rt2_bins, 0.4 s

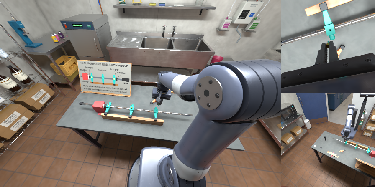R 420 91 994, 1 0 -100, -2 100 0, 8. Base. Head 8 48. Camera 18 165 1526, 66 9 -74, 14 -99 0

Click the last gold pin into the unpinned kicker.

0 112 137 115 128 128 128 255 128 128 128 128 128
